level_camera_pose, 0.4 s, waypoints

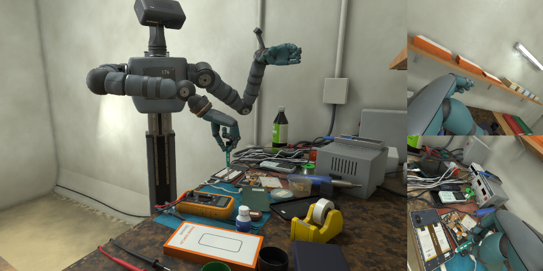R 72 220 811, 13 99 1, 99 -13 7, 2, tips 15 38 124, 24 56 126, 6 53 125, -11 43 56, -22 42 51. L 249 -70 923, -39 24 -89, -87 23 44, 96, tips 15 12 123, 21 -106 124, 4 -106 125, -13 -107 122, -28 -104 102. Camera 342, 0 22 98, 100 1 0
R518555453513599501599487507002t500500500i500500500m500500500r500500500l500500500 L562483481461524411413523544096t500500500i500500500m500500500r500500500l500500500

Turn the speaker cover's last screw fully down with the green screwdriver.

R518555454512599496591488461000t501507498i499493497m500498499l501499501 L562483481461525411413523544096
